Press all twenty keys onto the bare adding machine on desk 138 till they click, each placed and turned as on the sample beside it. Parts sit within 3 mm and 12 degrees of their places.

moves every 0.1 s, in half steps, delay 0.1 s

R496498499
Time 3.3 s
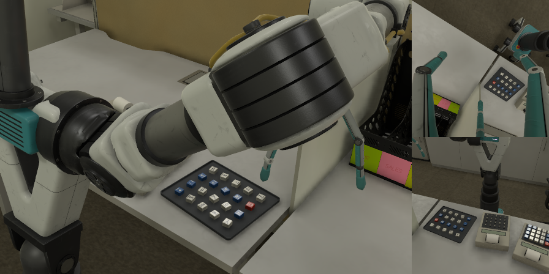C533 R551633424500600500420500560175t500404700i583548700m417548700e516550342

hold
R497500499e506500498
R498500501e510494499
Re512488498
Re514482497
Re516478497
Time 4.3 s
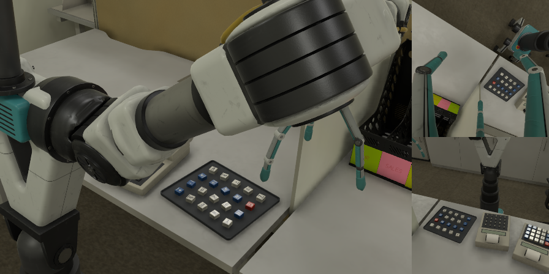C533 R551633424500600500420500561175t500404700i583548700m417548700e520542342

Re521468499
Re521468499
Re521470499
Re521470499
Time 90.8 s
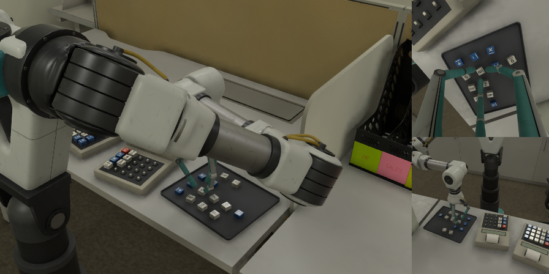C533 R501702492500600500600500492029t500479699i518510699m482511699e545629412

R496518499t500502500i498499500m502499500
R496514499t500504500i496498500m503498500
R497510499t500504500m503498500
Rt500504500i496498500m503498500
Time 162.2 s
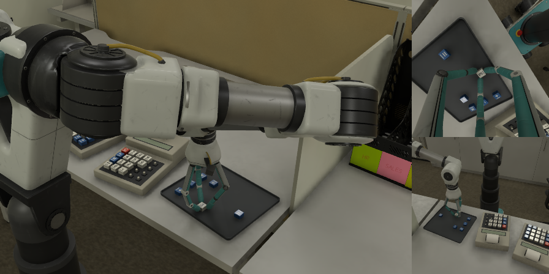C533 R501705477500600500405500530020t500484699i514508699m485509699e557599413

hold
R494484502501498502500
R487470507501496504500
R467452522505494507500
R443444537505490509500
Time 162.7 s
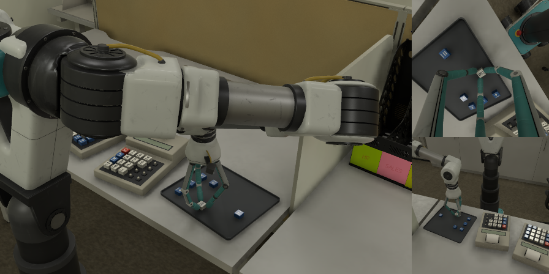C533 R500702477499600500404499529020t500484699i514508699m485509699e557597413

R419444554507488514500
R402452564510486518500e484494558
R391464570511484519500e479500567
R385474572514484521500e472510571
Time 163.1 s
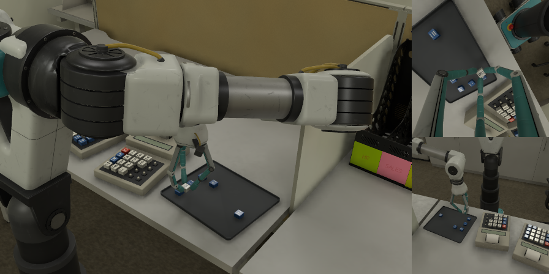C533 R486694487490599505403489522020t500484699i514508699m485509699e554596424

R386484574514484521500
R391496570513486519500
R405506561512488517500
R424516548511490513500
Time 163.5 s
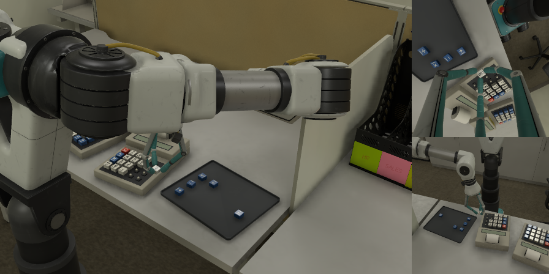C533 R466691500478597511403477511020t500484699i514508699m485509699e548600436

R449518531510494509500
R470518517506496506500
R486512507
Ri497500499m503497498
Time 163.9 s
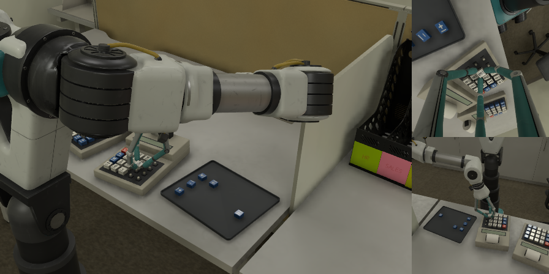C533 R457695506473595514404472506020t500484699i514508699m485509699e545605439

hold
hold
hold
R496502501501498497500
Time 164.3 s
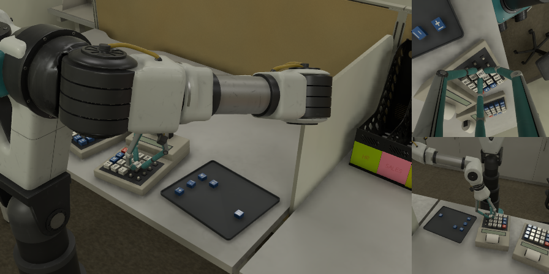C533 R457695506472595514404471506020t500484699i514509699m484508699e545605439

R496504501501496496500
R494508502
R494508502499498496500
R496508501
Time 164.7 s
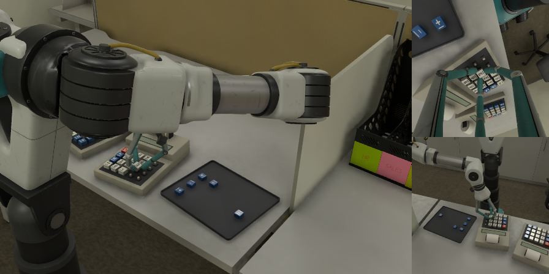C533 R457696506474595514404473504020t500484699i514509699m484508699e544606440

R496506501
Ri498498499m503498499
hold
hold
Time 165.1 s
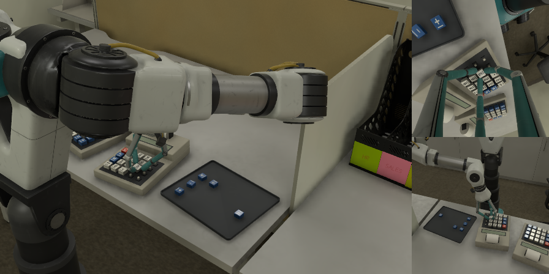C533 R457697506474596514404474504020t500484699i514508699m484508699e544606441

Ri498499500m503499500
Rt500501500i499500500m501500500
Rt500499500i500501500m499500500
Rt500498500i501501500
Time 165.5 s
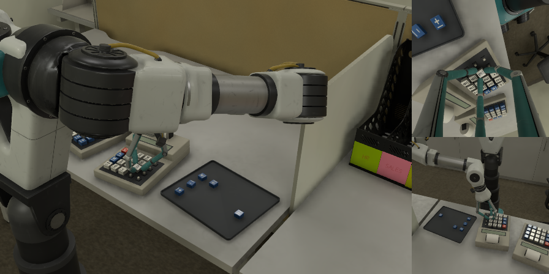C533 R456697506474596514404474504021t500484699i515508699m484509699e544606441

Rt500498500i502501500m498501500
hold
Rt500498500
hold
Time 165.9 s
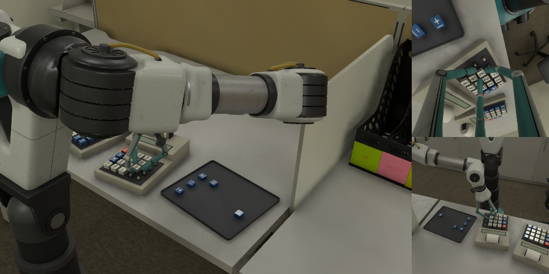C533 R456697507474596514404473504025t500482699i516509699m482510699e544606441

Rt500498500i501501500
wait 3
R496492499498500494500
R492484501493500487500
R486478503488500477500
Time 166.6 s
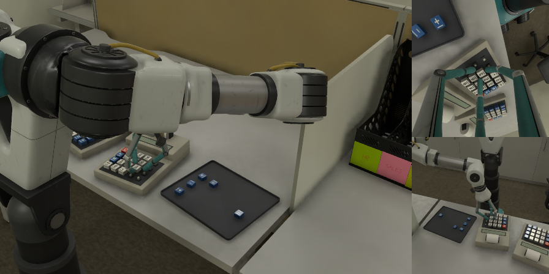C533 R456697506476596513403475505028t500480699i517510699m482510699e543605443

R485478505482500468500t500502500i498499500m502499500
R483484506481500464500t500504500i496498500m504498500
R484490503484500467500t500504500i496498500
R490496501490500476500t500504500i496498500m504498500
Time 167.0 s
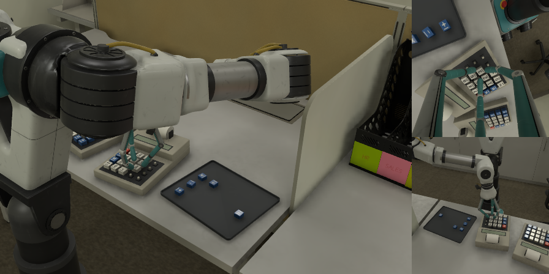C533 R456694507493600504400493506022t500483699i515509699m485508699e533599458

R496500499t500504500i496498500m504498500
R497502499t500504500i496497500
R499504498t500504500i496497500m504498500e499496503
R497508499t500504500i496497500m504498500
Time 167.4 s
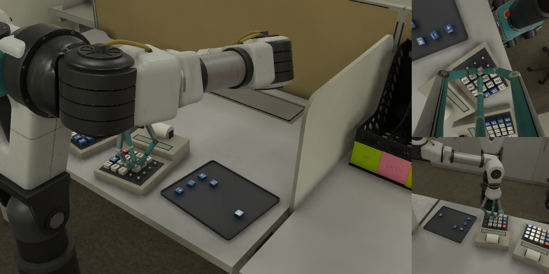C533 R455694507501600500400501506012t500488699i510506699m489506699e531599461

R498514501t500504500i496498500
R498518501t500504500i496498500m504498500
R497520499t500504500i496498500
Rt500504500m503498500
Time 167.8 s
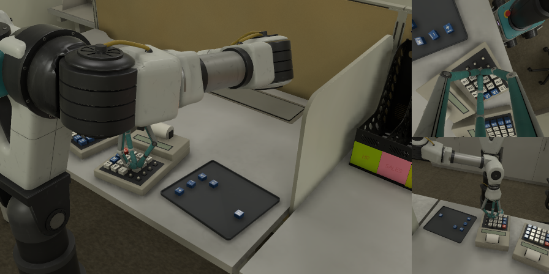C533 R455696507501600501400501506003t500492699i507503699m493504699e530599461

R498520501t500504500m503498500
R498518501498500501500t500505500m504498500
Rt500502499i498499499m502499499
Rt500504498i495497498m504497498
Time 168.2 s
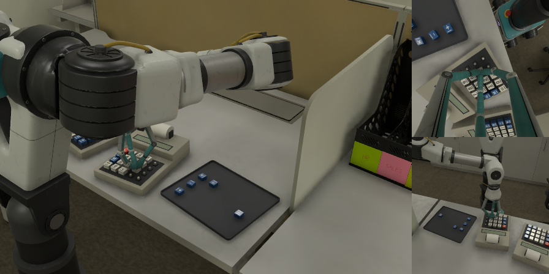C533 R455696507501600500400501506001t500493700i506504699m495504699e530599461

hold
R497510499
R497496499
R504486494t500502500i497499500m502499500
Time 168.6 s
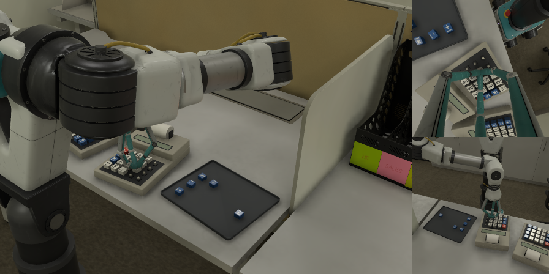C533 R455696507501600500400501506000t500494698i506503698m495503698e530599461

R515480488500498500500t500495500i503502500m496502500
R536478477500490500500t500488501i510506501m490506501
R560482464500478500500t500486501i512507501m488507501
R585488453500466500500
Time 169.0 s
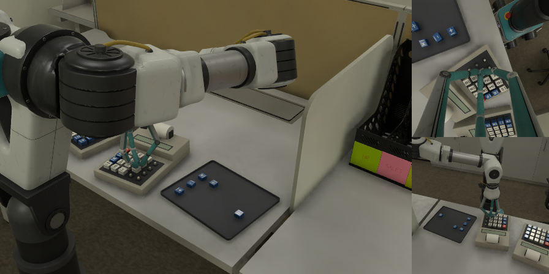C533 R459693504500600500400500503015t500485699i512507699m488507699e535596457

R603490443500458500500t500497500
R614492437500454500500e574460398
R617496434500452500500e570458391
R617498436500452500500
